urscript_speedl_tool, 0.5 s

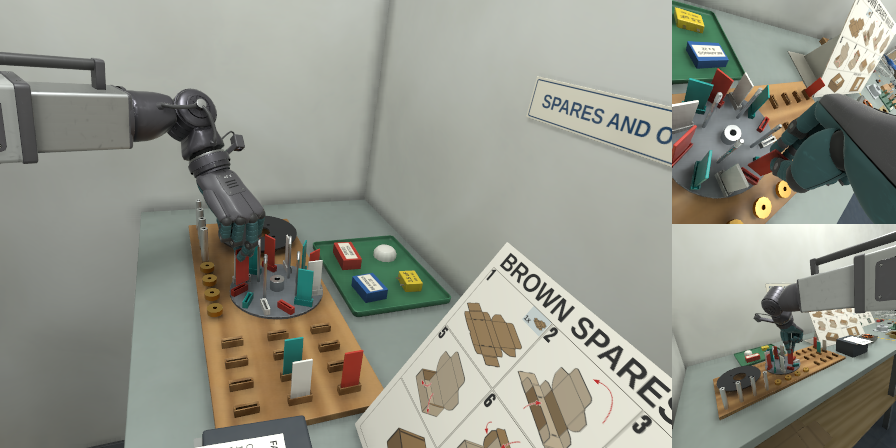R -123 378 655, -2 100 1, 79 2 -62, 0, tips 15 41 122, 23 55 121, 6 54 124, -8 29 64, -17 31 57. Base. Camera 1335, 4 43 90, 100 -9 0

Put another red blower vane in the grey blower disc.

speedl(in_tool([-0.001, -0.012, 0.009, -0.05, -0.04, -0.10]), a=5)
rq_move(255)
set_thumb([0.000, 0.000, 0.000])
set_index([0.000, 0.000, 0.000])
set_middle([0.000, 0.000, 0.000])
set_ring([0.000, 0.000, 0.000])
set_little([0.000, 0.000, 0.000])
set_base([0.000, 0.000, 0.000])
